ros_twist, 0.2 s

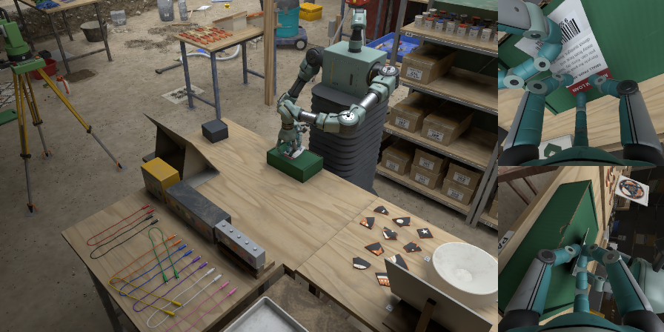R 428 -21 879, 48 77 -43, 66 1 75, 0, tips 0 -9 146, 5 3 146, -6 5 146. L 507 -25 872, 0 0 -100, -1 100 0, 27, tips 0 22 146, 19 -11 147, -18 -10 146. Base. Camera 1774 1048 2030, -55 -59 -60, -71 70 -4

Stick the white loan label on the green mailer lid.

right_twist: {linear: {x: -0.001, y: 0.002, z: 0.001}, angular: {x: 0.00, y: 0.00, z: 0.00}}
right_gripper: {position: 0.000}
right_thumb: {thumb_x: 0.000, thumb_y: 0.000, thumb_z: 0.000}
right_index: {index_x: 0.000, index_y: 0.000, index_z: 0.000}
right_middle: {middle_x: 0.000, middle_y: 0.000, middle_z: 0.000}
left_twist: {linear: {x: -0.002, y: 0.003, z: -0.028}, angular: {x: 0.00, y: 0.00, z: 0.00}}
left_gripper: {position: 0.027}
left_thumb: {thumb_x: 0.000, thumb_y: 0.000, thumb_z: 0.000}
left_index: {index_x: 0.000, index_y: 0.000, index_z: 0.000}
left_middle: {middle_x: 0.000, middle_y: 0.000, middle_z: 0.000}
cmd_vel: {linear: {x: 0.000, y: 0.000}, angular: {z: 0.00}}
